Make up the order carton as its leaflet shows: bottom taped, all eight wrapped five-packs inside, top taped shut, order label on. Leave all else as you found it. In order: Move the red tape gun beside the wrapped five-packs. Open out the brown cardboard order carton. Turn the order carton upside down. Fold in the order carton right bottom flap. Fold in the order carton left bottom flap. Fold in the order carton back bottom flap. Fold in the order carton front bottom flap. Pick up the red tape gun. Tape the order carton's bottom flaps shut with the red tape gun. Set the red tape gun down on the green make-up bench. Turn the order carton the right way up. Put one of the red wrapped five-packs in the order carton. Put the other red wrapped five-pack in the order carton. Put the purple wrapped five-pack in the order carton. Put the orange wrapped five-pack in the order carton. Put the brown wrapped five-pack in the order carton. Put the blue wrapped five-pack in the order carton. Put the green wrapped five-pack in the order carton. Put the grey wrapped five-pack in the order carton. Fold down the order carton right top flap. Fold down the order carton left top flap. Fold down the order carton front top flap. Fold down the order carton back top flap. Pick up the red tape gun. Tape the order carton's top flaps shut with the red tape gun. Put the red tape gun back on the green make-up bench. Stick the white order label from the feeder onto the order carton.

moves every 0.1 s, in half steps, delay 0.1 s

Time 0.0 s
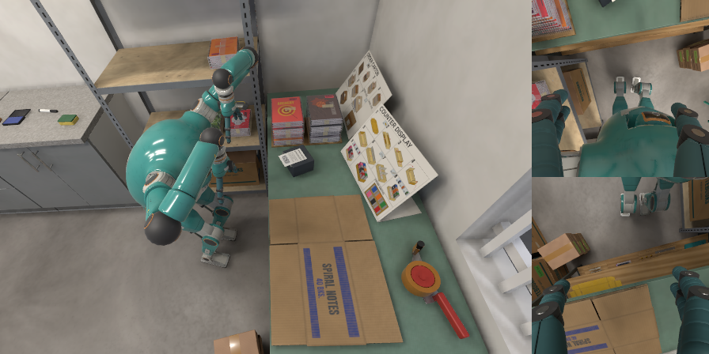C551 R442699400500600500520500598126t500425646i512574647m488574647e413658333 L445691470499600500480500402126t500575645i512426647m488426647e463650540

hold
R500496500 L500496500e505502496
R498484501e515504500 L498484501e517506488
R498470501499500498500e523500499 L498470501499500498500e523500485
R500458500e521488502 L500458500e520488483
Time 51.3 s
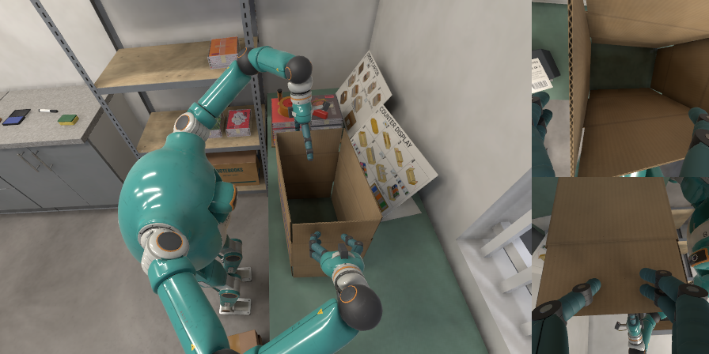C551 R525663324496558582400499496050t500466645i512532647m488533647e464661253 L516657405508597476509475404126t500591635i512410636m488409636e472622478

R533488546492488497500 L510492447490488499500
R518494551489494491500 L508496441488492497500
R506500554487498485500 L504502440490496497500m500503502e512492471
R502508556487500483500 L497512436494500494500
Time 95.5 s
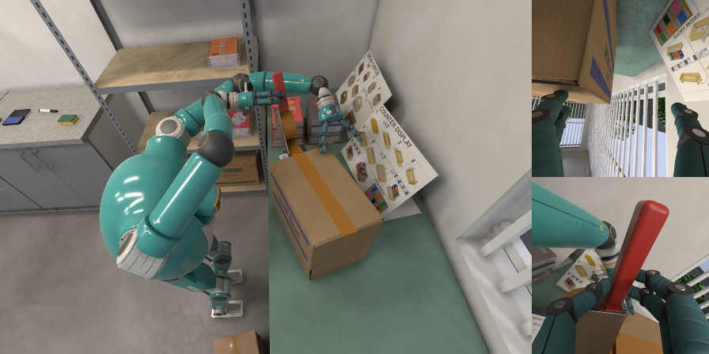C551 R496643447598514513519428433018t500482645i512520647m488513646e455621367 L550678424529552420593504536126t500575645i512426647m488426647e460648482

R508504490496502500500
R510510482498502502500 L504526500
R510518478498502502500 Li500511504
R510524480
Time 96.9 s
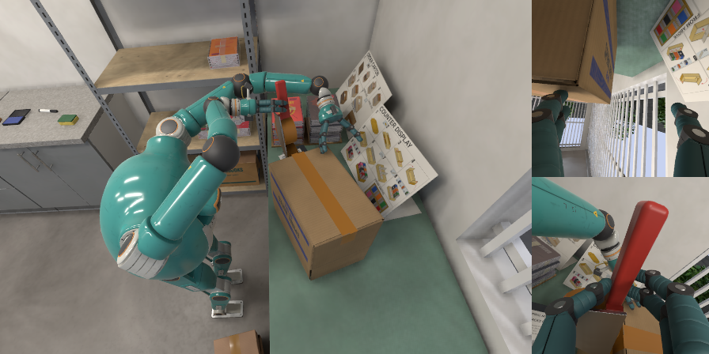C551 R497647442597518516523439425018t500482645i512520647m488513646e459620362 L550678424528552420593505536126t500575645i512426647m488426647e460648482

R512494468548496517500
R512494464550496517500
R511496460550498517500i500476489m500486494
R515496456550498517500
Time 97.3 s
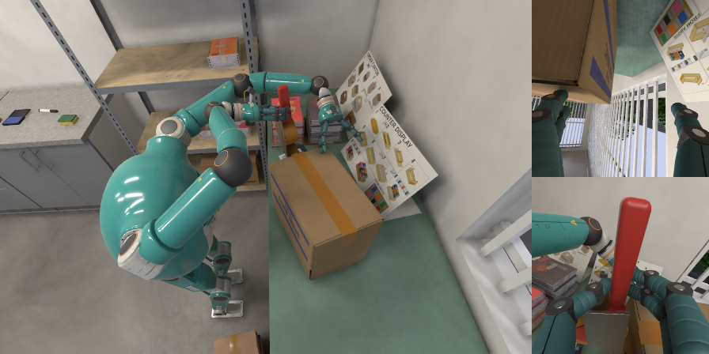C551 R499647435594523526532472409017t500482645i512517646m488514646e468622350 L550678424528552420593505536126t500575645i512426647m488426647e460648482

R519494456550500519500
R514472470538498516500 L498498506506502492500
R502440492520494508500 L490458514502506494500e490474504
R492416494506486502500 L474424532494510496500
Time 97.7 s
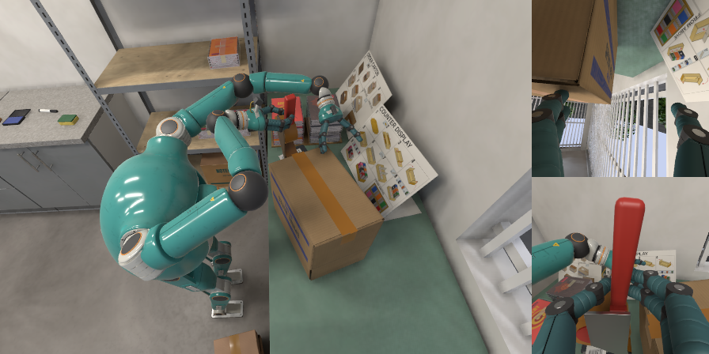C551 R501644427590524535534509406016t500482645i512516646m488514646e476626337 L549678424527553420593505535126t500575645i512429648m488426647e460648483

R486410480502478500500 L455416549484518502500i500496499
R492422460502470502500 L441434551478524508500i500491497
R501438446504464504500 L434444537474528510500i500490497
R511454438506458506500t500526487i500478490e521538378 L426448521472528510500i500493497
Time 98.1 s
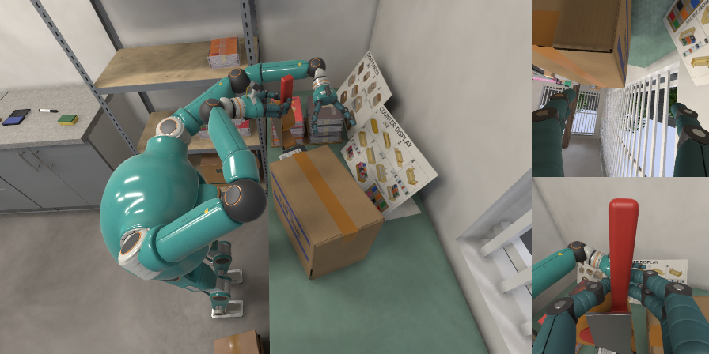C551 R499626423583524550548512413016t500482645i512516646m488514646e476620324 L540661433517544412597510523126t500575645i512433649m488426647e457644485

R515470434506450508500e520564370 L416452507470530512500
R519482430506446508500 L410456497470532514500
R521486426506446508500 L408456491470534514500
R523486426506446508500 L410458487468532512500
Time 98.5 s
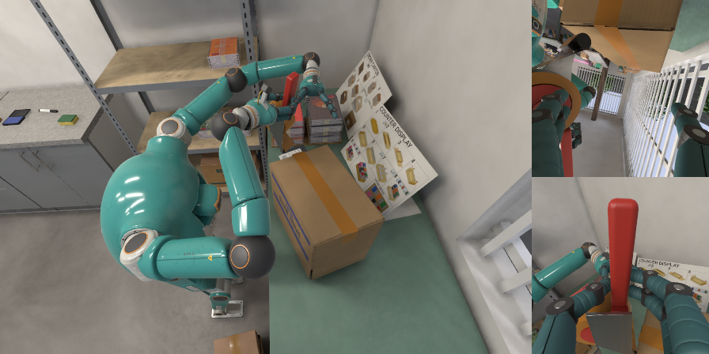C551 R501619410560526576574517436016t500482645i512516646m488515646e479631297 L522650435494524403598521499126t500575645i512426647m488426647e453646490

R523488426508446508500 L414462483468532512500
R519490446508460506500 L426472463476524510500e478504518
R510494474506480504500 L445484431488512506500
L463494424
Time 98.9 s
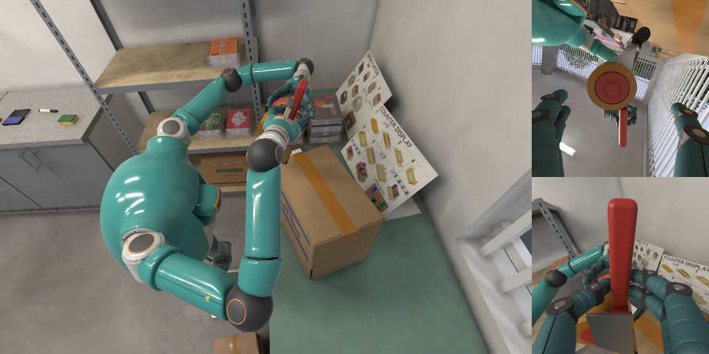C551 R505616395528524593591523467016t500483645i512516646m488515646e477643280 L504640430472502404593526474126t500575645i512426646m488426647e447648496

L479504442
L492504468
L498502488
hold
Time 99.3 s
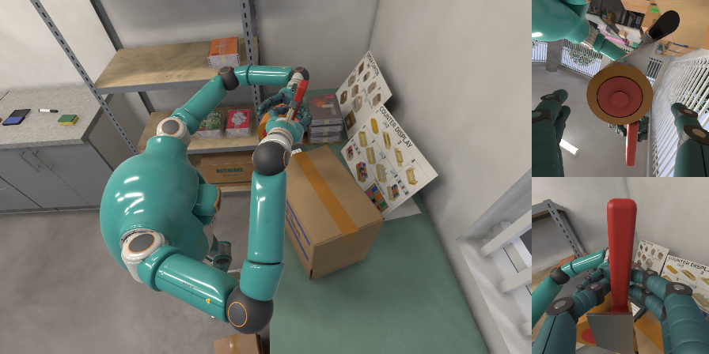C551 R505615395525523594592524469016t500483645i512516646m488515646e477644280 L498640417471500404592526472126t500575645i512426646m488426647e445648496

hold
hold
L500502494502500500500
R502500500 L492504468506502502500
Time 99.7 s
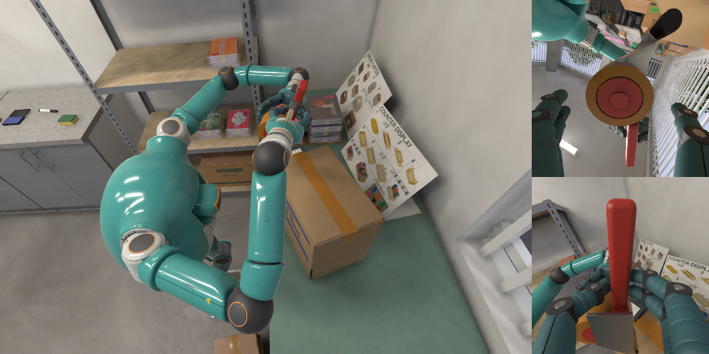C551 R505615395525524594592524469016t500483645i512516646m488515646e477644280 L498640417471500404592526472126t500575645i512426646m488426647e445648496

L481506442510504504500
L481506438506504504500
L485504452
L492502476
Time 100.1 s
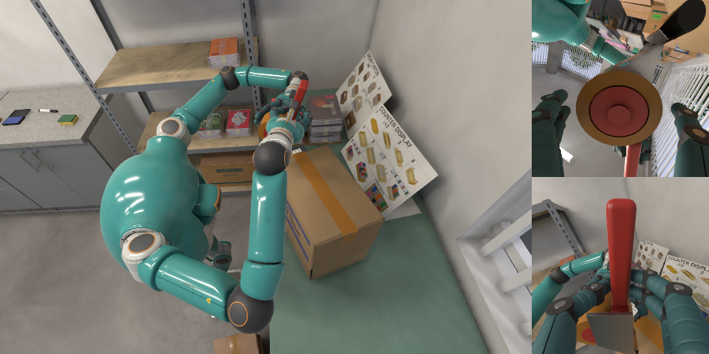C551 R505615395525524594592524469016t500483645i512516646m488515646e477644280 L495640407468504405591529471126t500575645i512426646m488426647e447647495

hold
hold
L500500500
Lt500495500i500505500m500504500
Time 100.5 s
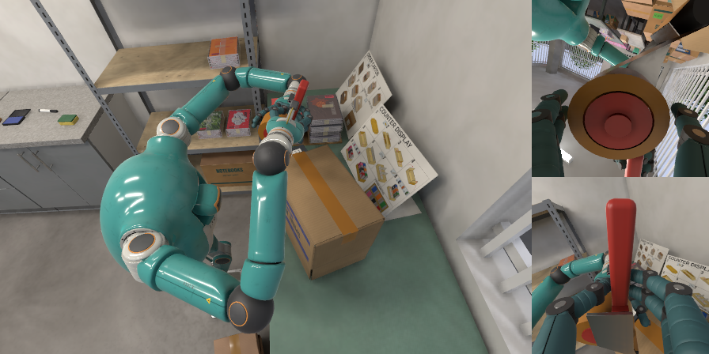C551 R505616395525524594592524469016t500483645i512516646m488515646e477644280 L494641404468504405591529471126t500575645i512426646m488426647e448647494

Lt500488500i500513500m500512500
Lt500488500
Lt500490500i500512500m500510499
Lt500493500i500512500m500510499
Lt500494500i500512500m500511500
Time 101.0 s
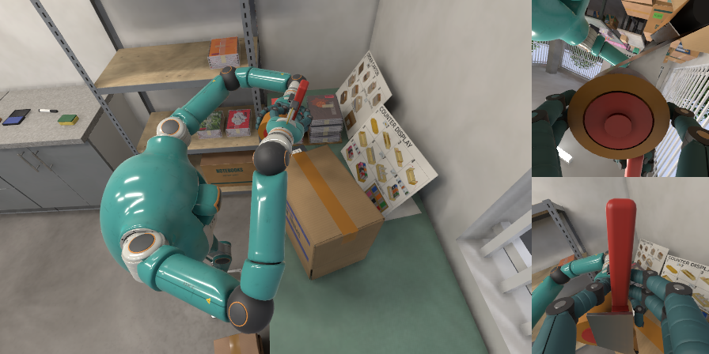C551 R505616395525524594592524469016t500483645i512516646m488515646e477644280 L494641404468504405591529471107t500563646i512439647m488439647e448647494

Lt500498500i500501500m500498500
Lt500494502i500505501m500506501
Lt500482503i500514501m500515502
Lt500473502i500523501m500525501
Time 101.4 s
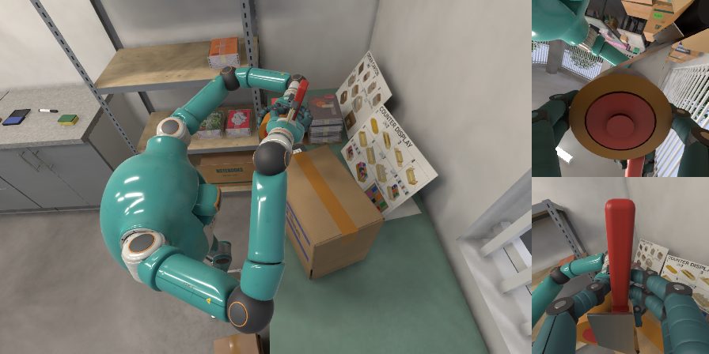C551 R505616395525524594592524469016t500483645i512516646m488515646e477644280 L494641404468504405591529471102t500561646i512443646m488441647e448647494

hold
Lt500471499i500526499m500527499
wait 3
B501500500
B510501498
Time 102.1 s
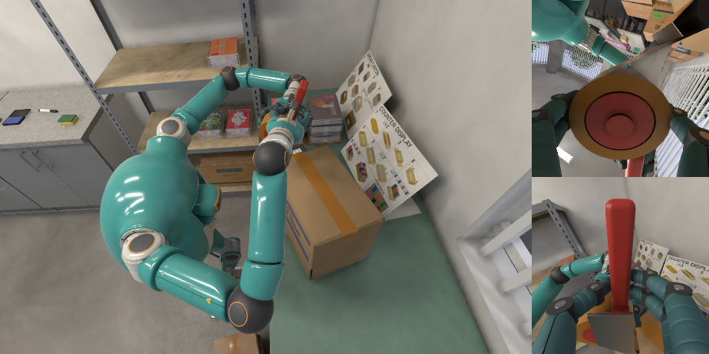C551 R505616395525524594592524469016t500483645i512516646m488515646e477644280 L494641404468504405591529471098t500559646i512445647m488443647e448647494

B524504495
Ri500479491 B537506493
B542506493
B536505494
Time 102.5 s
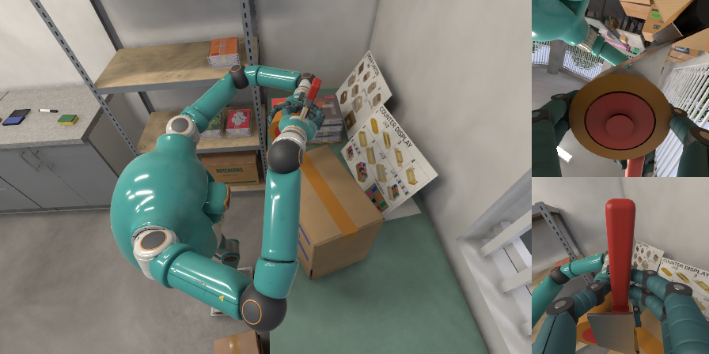C551 R516616396527524593592524468016t500483645i512516646m488515646e484644281 L505641405467504406591529470098t500559646i512445647m488443647e458647496

L496496498502500500500 B520503496
hold
L482494497
hold
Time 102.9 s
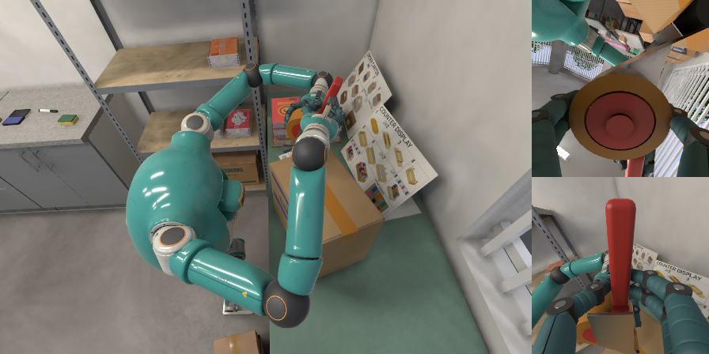C551 R525615396528523593591524467016t500483645i512516646m488515646e494644282 L514640406466505406590529469098t500559646i512445647m488443646e470646497

hold
hold
hold
hold
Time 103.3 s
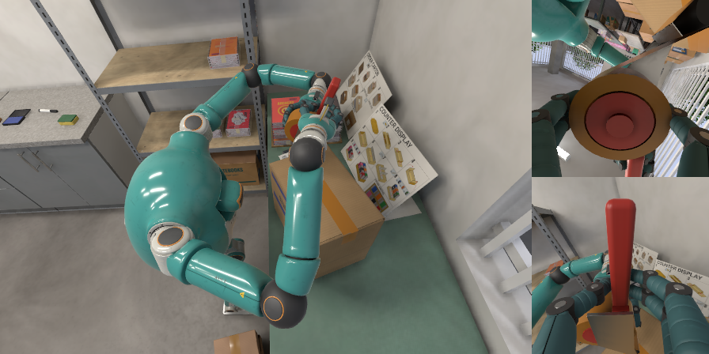C551 R525616396528524593591524467016t500483645i512516646m488515646e493645282 L514641406466505406590530469098t500559646i512445647m488443646e469647497

hold
hold
R502498500502500500500i500480492m500485495 L502500500500500500500
R500498498500500500500t500512495i500490497m500492498
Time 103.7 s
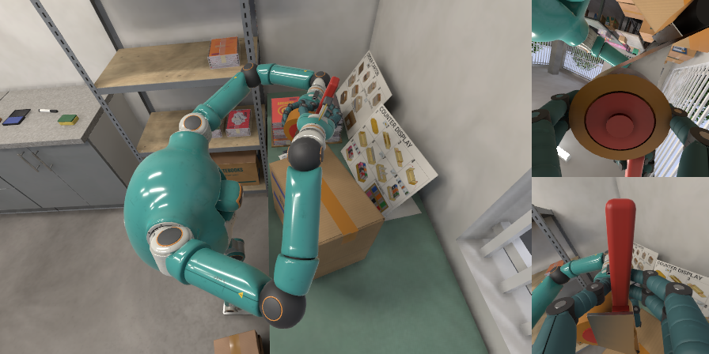C551 R524616396528523593591524467016t500483645i512516646m488515646e493644282 L513641406466505406590529469098t500559646i512445647m488443646e469646497

R496498492t500499500i500499500m500500501
R491494480t500498500i500501500m500501500
R489492462t500497500i500503500m500503500
R489494432502500504500t500497500i500503499m500503499 L504496506504500500500
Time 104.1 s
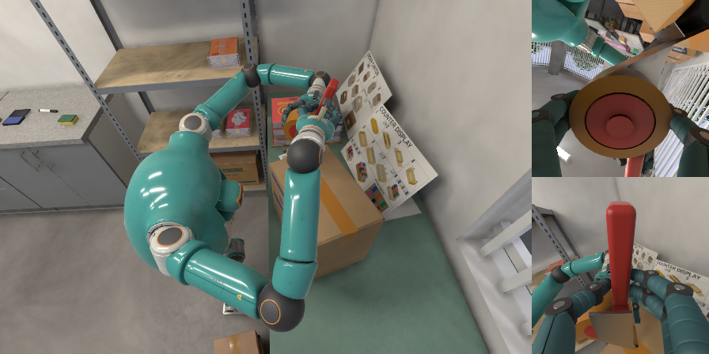C551 R523614392528523593591524467021t500481645i512519647m488518647e491645279 L513641406466505406591529469098t500559646i512445647m488443646e469646497

R493506406502498512500t500492500i500508499m500509499 L513488516512498498500
R508534404503498522500t500484500i500517500m500517500 L523476527524498493500
R529560413505496530500t500477500i500523500m500524500 L532470541534500489500
R539572419507496536500t500480500i500520500m500520500 L538474547538500487500
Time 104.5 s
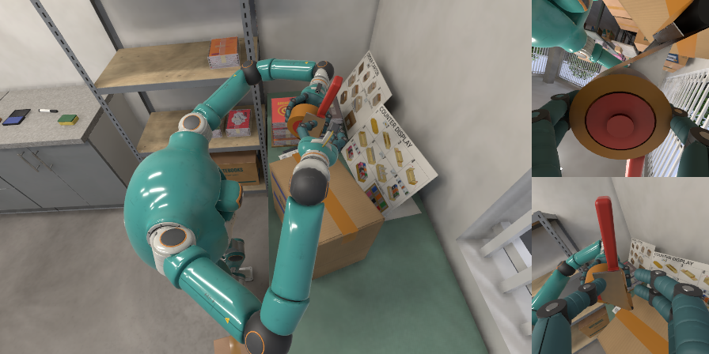C551 R525621372523524594587538469050t500466645i512533647m488532647e484654266 L518637412467522408592529474098t500559646i512446647m488443646e470640494

R537570419507496536500 L540486547540498487500
R531562417507496532500i500506500 L542514554542496488500
R525554419507498526500 L544542564544494488500
R521550421505498524500 L549562568544492488500
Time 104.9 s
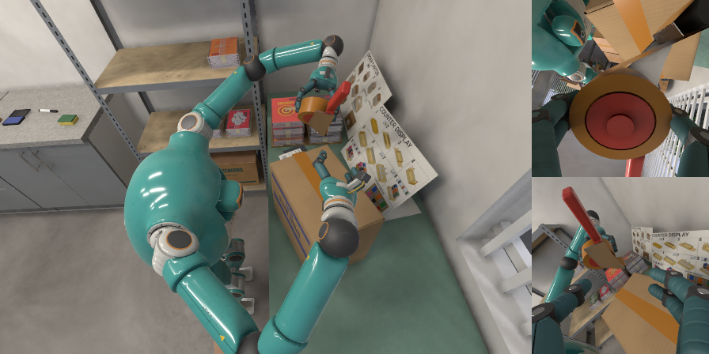C551 R531633356516523596578557474074t500454645i512545646m488544646e479663260 L526639423471548417595528484098t500559646i512446647m488443646e473634488

R517544423503498522500 L546570564544492490500
R515544423503498522500 L546576562544494490500
R515542421505498522500 L544578562544494490500
R517542421505498522500 L544576562542492490500
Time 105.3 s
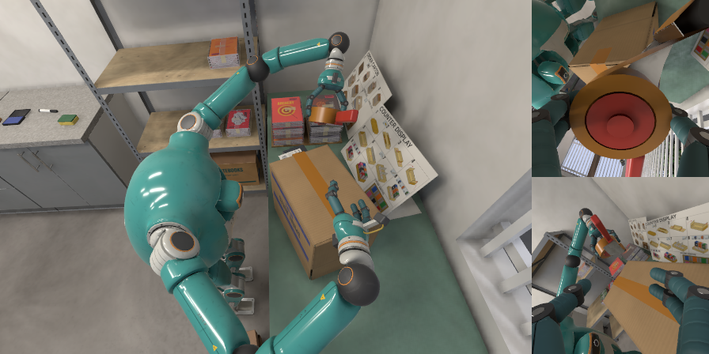C551 R534643339510522597567570477075t500454645i512545646m488545646e473670255 L536656437479574436597524497098t500559646i512446647m488443646e477633483

R517542423505498522500e484510489 L544576562542492488500
R515544423505498522500 L546578562544494488500
R515546423503498520500 L546578560544494490500e513504479
R517550429505496522500 L542582552544492490500e511504486
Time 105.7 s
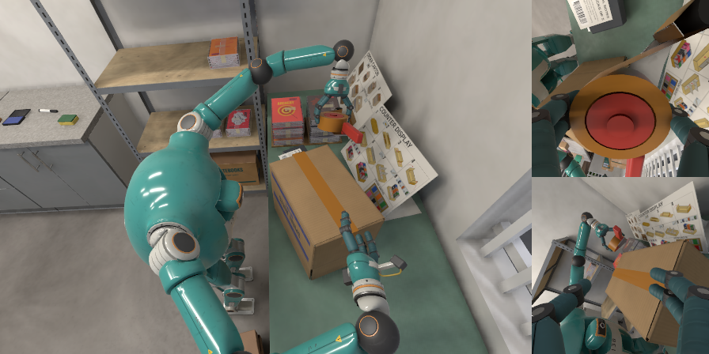C551 R538652322506520598555581480075t500454645i512545646m488545646e469674253 L546673452488592462598517509098t500559646i512446647m488443646e479634480

R520556443505496524500 L538588543544492488500e510510494
R523570463505498526500 L529598521532494493500e510524498
R525576481505498528500 L520604497516494495500e510530502
R528584499505498528500 L509608478510494496500
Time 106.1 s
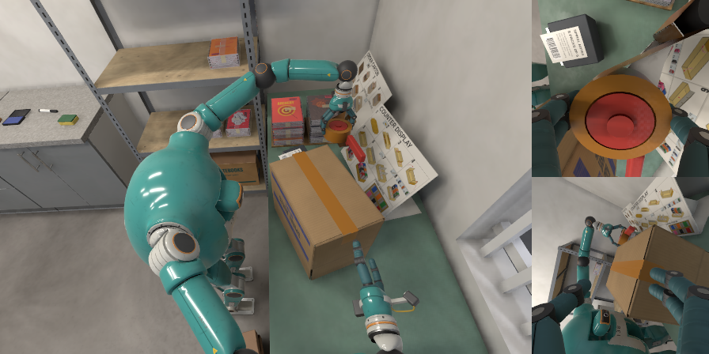C551 R542666312500516599539591485075t500454645i512545646m488545646e470677254 L553694460494599488598508517098t500559646i512446647m488443646e482637478

R528584511505498528500 L503606468508496496500
R527586515505498526500 L501602464506496498500
R527588517505498526500 L501604464506496498500
R529586515505498526500 L501604464506496498500
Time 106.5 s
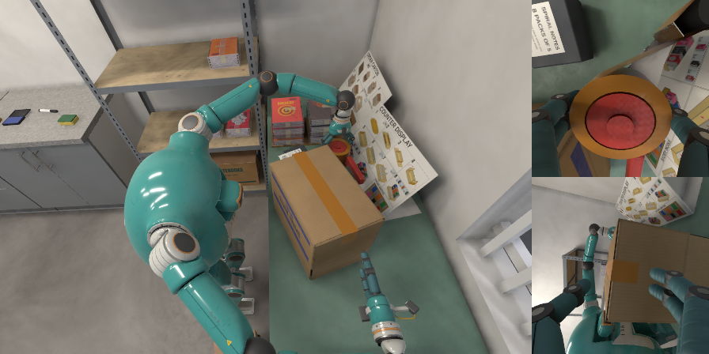C551 R548684314495511599520597490075t500454645i512545646m488545646e476685261 L554718453496600494598505521098t500559646i512446647m488443646e485644477

R525578513505498524500 L501598470506496498500
R514550507503498516500 L501572482504496498500
R506520500 L500544492
R502506494500500502500 L500530498
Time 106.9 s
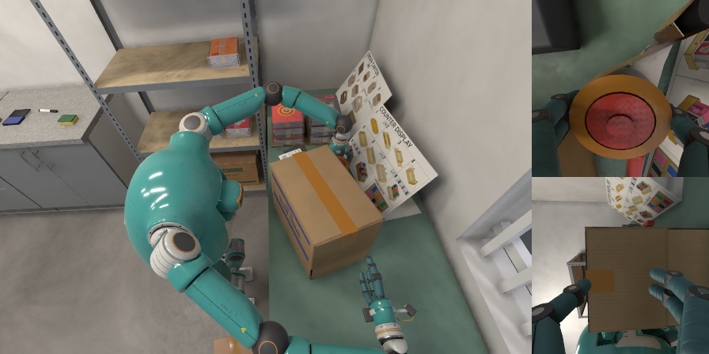C551 R553698316492507599506600493075t500454645i512545646m488545646e483690270 L554736448498600498597503524098t500559646i512446647m488443646e489654474

R502508494500500504500 L498532498
R504508496500500504500 L500532500
R504506496 L502528500
R500506496500500502500 L500522500
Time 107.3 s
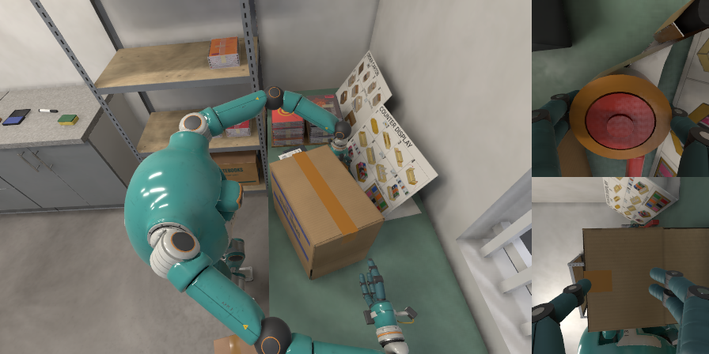C551 R553699315492507599504600493075t500454645i512545646m488545646e485689272 L554744448498600498597503524098t500559646i512446647m488443646e490658473

R500504496 L500512500
L500504500
hold
hold
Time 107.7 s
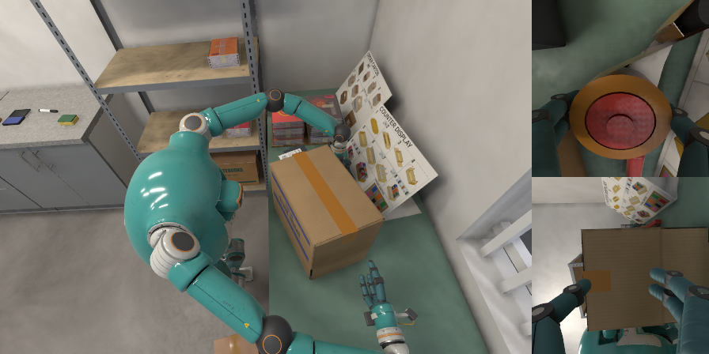C551 R553700314492507599503600493075t500454645i512545646m488545646e486689273 L554747448498600498597503524098t500559646i512446647m488443646e490660472

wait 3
R498500500
hold
R498500498
hold
hold
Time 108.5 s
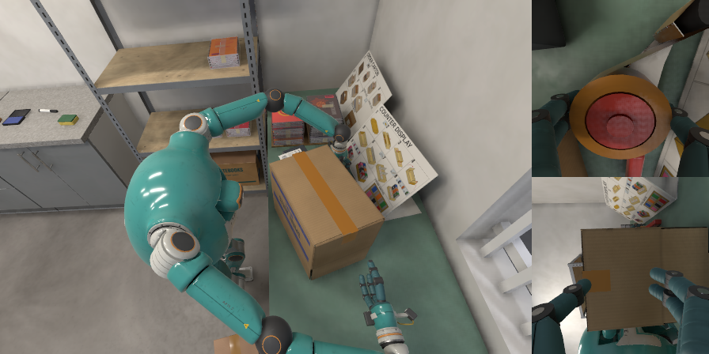C551 R553700314492507599503600493075t500454645i512545646m488545646e485689273 L554747448498600498597503524098t500559646i512446647m488443646e490660472

L500502500t500478501i500518500m500520501
L500506500t500493501i500506501m500507501
Lt500501500i500499500m500499500
L498504500t500502500i500498500m500498500
L498500500t500503500i500497500m500497500
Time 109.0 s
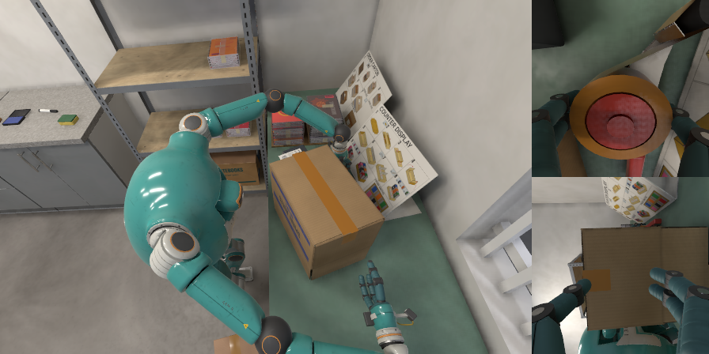C551 R553700314492507599503600493075t500454645i512545646m488545646e485689273 L554747448498600498597502524103t500562645i512444647m488441646e490661472

L498494500t500503500i500496500m500496500
L500478500t500511500i500487500m500489500
L500460500t500513499m500487500
L498430502t500509500i500490500m500489500
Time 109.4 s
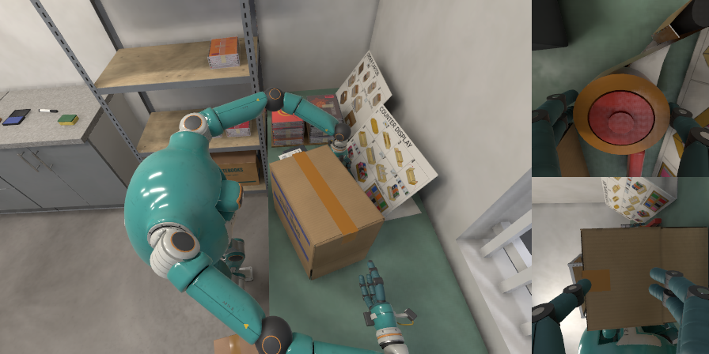C551 R553700314492507599503600493075t500454645i512545646m488545646e485689273 L554744448498600498597503524118t500569646i512436647m488434647e490659472

L494406506498504498500i500493500e483440519
L483398517488514490500
L469404527475526483500
L459410538467534477500
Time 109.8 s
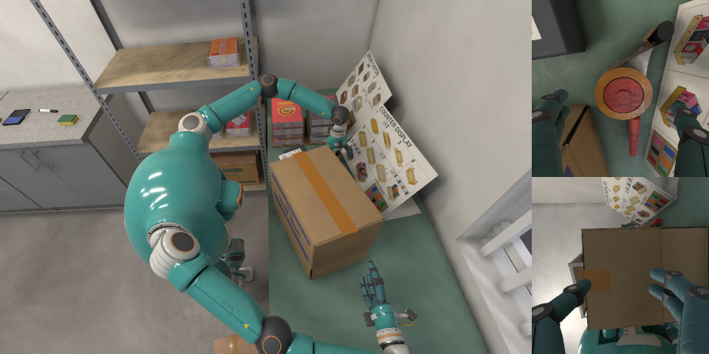C551 R553700314492507599503600493075t500454645i512545646m488545646e485689273 L552725450503600491599499517126t500576645i512426647m488426647e485648479

L455416540465538473500
L447432530465538469500
L443446516467536465500
L438460508469534463500
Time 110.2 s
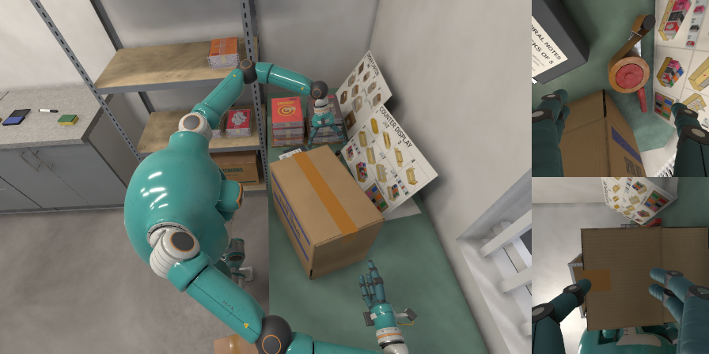C551 R553700314492507599503600493075t500454645i512545646m488545646e485689273 L540707456520590461596474490126t500575645i512426647m488426647e459644504

L436468502469534461500
L436472496469534461500
L440474496471532463500
L456480498477524471500
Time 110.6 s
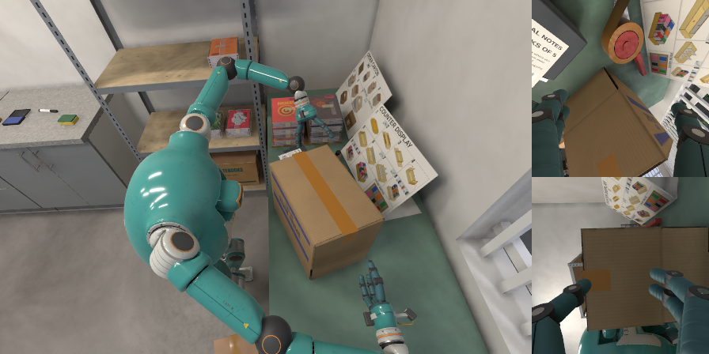C551 R553700314492507599503600493075t500454645i512545646m488545646e485689273 L528701455530573439582448478126t500575645i512426647m488426647e443645512

L472488499485516481500
L486496499492510492500
L496498498
hold
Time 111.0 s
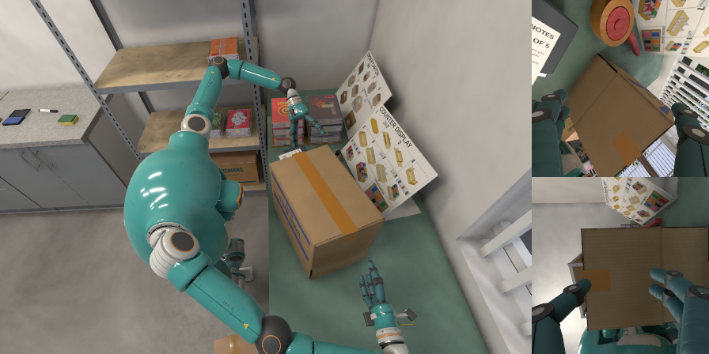C551 R553700314492507599503600493075t500454645i512545646m488545646e485689273 L523698455531563429573436475126t500575645i512426647m488426647e434645514

hold
R498504502t500505500i500496500m500495500 L492502496498502494500t500495500i500504500m500505500
R496510506i500495500 L480506491493504486500t500488500i500512500m500512500
R494516510t500505500i500495500m500495500 L461508485489506476500t500488500m500512500
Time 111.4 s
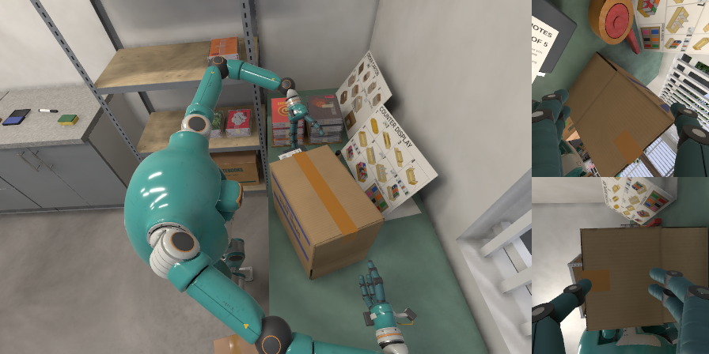C551 R553701314492507599503600493071t500455645i512544646m488543646e485689273 L521698454532561428571434475126t500573646i512428647m488429647e434645514

R491522514t500504500i500495500m500496500 L447510480485510469500t500490499i500510499m500511499
R491526518t500507500i500495500m500495500 L441510476483512465500t500493500i500510500m500511500
R491528518t500502500i500497500m500498500 L441512474483512463500t500494500i500511500m500511500
R491528518t500508499i500494499m500494499 L443514474481512461500t500494500i500512500m500512500
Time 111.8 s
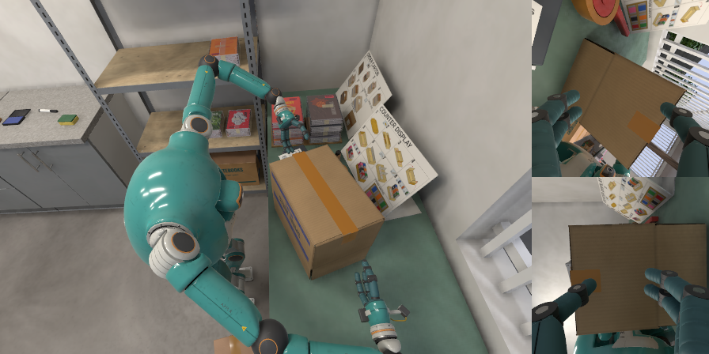C551 R551705318492507599503600493059t500462645i512538646m488538646e483693272 L510700449539544419552417479100t500560646i512442647m488444647e424643515

R491530516t500499500i500500501m500501500 L447516472481512461500t500494500i500511500m500512500
R491526516t500498500i500501500 L463524465481512461500t500493500i500511500m500512500
R493522514 L484534457483510461500t500492500i500510500m500505500
R494520512 L510548450483510463500t500491500i500505500m500505500e568566505
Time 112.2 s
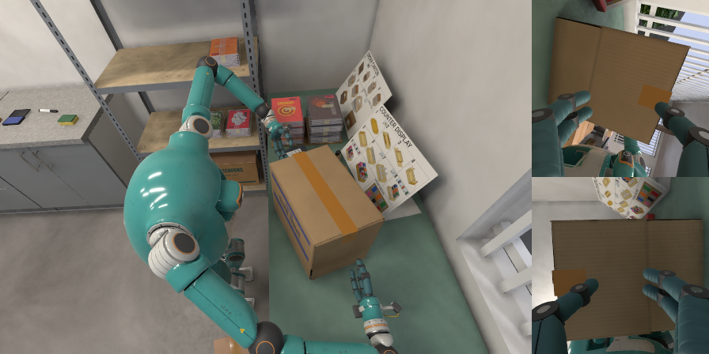C551 R549712322492507599503600493059t500462645i512538647m488538646e480698271 L500705440541518411521403490077t500551646i512457647m488458647e424648516

R496516510e496506500 L526554449485510467500t500491500i500504500m500503500e582580499
R498512504 L526544457489508474500t500495500i500501500m500501500e568570493
R498496502 L517524473493504482500t500497500i500507500m500506500
R496510502 L506518488t500498500i500501500m500501500
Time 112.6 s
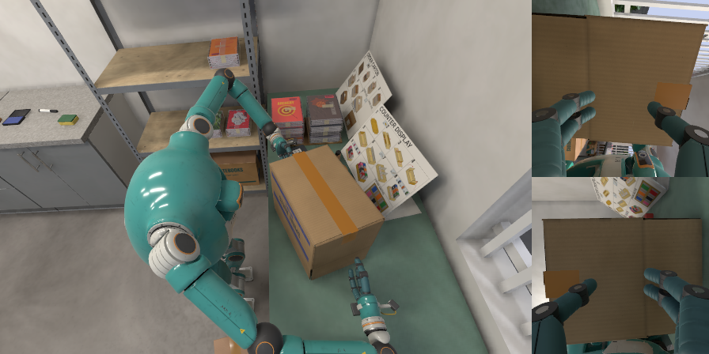C551 R548714323492507599503600493060t500461645i512538646m488538646e479698271 L505713432538503407502400498067t500544646i512460647m488460647e436660516

L502502496t500494499i500504499m500505499
R500498500 Lt500483497i500510498m500511498
Lt500498500i500498500m500499500
R500500500 L500500500
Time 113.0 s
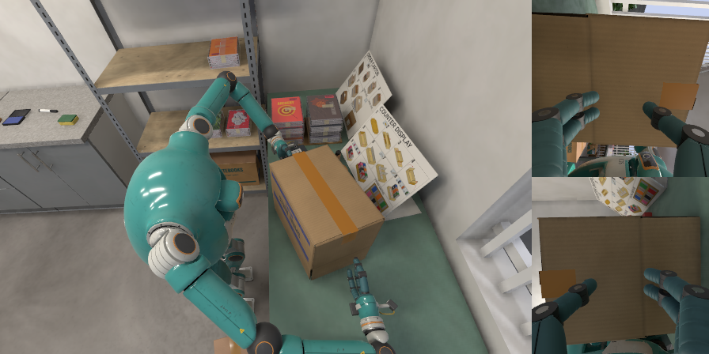C551 R548714323492507599503600493060t500461645i512538646m488538646e479699271 L505714431538502407501400499050t500534644i512467646m488468646e438663516

Lm500493501
Li500497500
hold
R494502512 L506504490
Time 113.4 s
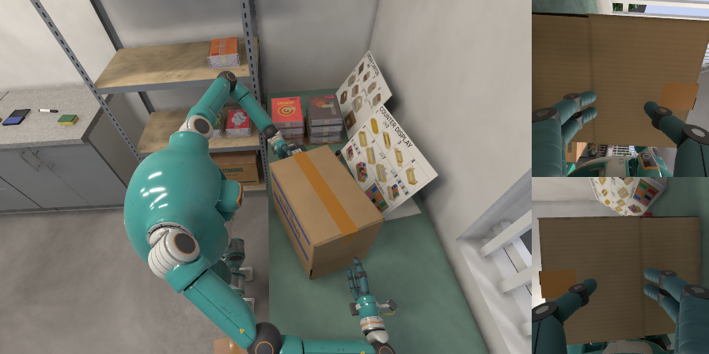C551 R548714323492507599503600493060t500461645i512538646m488538646e479699271 L505714431538502407501400498061t500539646i512461647m488462647e438663516

R485504531 L515508475500502500500
R479504537 L519510469
R483502533 L519508471500502500500
R487502525 L513504475
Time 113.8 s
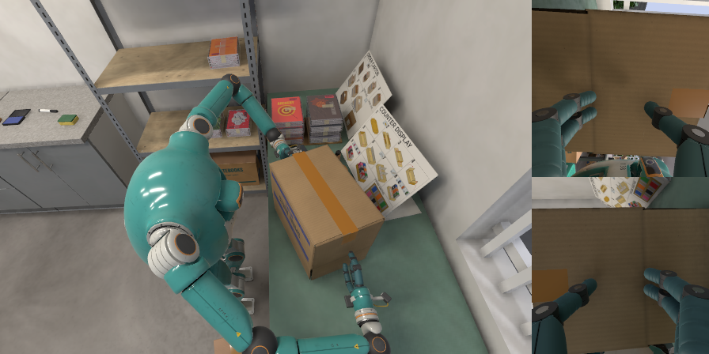C551 R545715329492507599503600493060t500461645i512538646m488538646e476701269 L508716426536502407501400499061t500540646i512461647m488462647e442666515

R491502520 L507502480
R494500512 L504502488
R496500508 L502500492
R498502508500498500500t500499501
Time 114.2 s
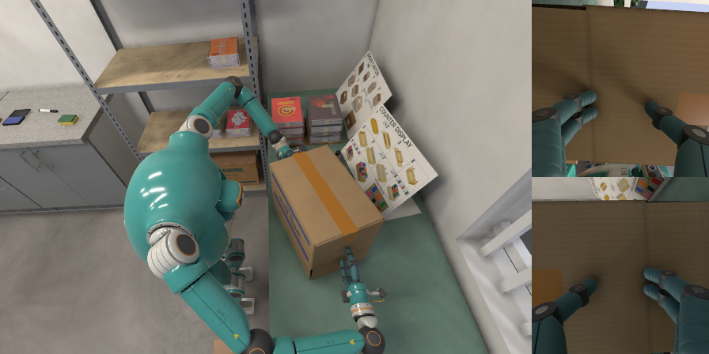C551 R543715332493506600503600494059t500462645i512538646m488538646e474703268 L510717423536502407501400498061t500540645i512462646m488462646e444668514

hold
Lm500498501
Rt500499501
R496500510 Li500499501
Rt500498501 L502500492m500497501
L504500490
Li500498500
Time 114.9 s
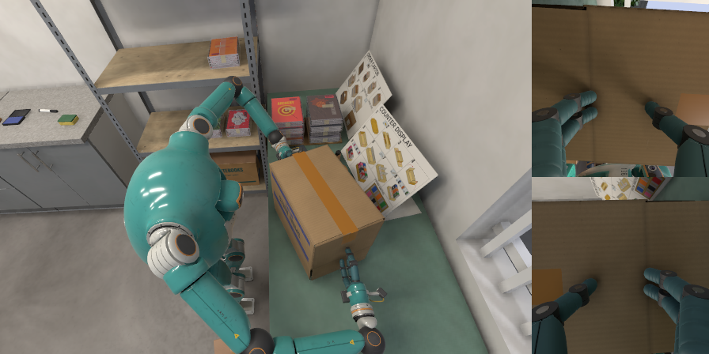C551 R543715332492505600502600495060t500461645i512538646m488538646e474703269 L510717423536502407501400498061t500540645i512462647m488462646e444668514

R496494512496500504500 L504492490498500502500t500499500
R494482512494500508500 L504480490496502508500m500496501
R492462510493500516500 L504460492491504518500i500499500
R488444508489500526500 L504442492487504526500
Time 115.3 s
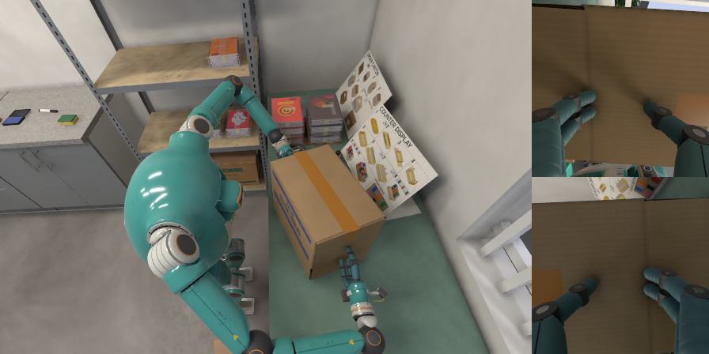C551 R543713332493507600497600493060t500461646i512538646m488538646e473703267 L510714423535502406505400500061t500538645i512460647m488459647e444667514

R486444509487502532500 L504442494487504532500t500503501i500501500
R486458511487504534500 L504454494487504536500
R488472510487504534500m500500501 L506468494487506536500t500504501m500501500
R486476511487502534500 L508474492487506534500t500505501
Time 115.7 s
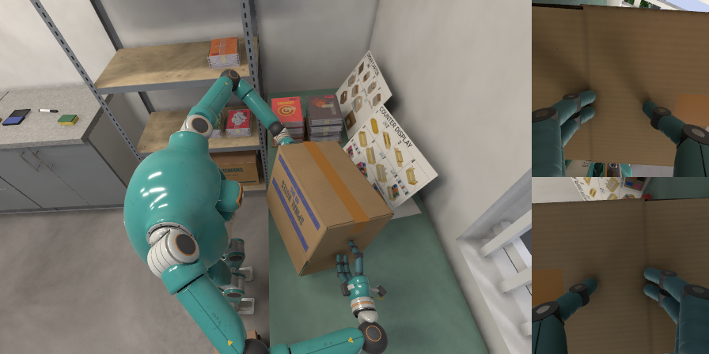C551 R541703332494513599472595485060t500461646i512538646m488538646e472695261 L511704424533501406530405509060t500537645i512461647m488459647e443660514

R486482511487502534500 L506482492487504536500t500505501m500502500
R488488510487502536500t500498500 L504488492487504536500t500505501
R488494510489502536500 L504492492487506536500t500505501
R486496509489502534500m500499501 L506494492487506536500t500505501i500499500m500501501
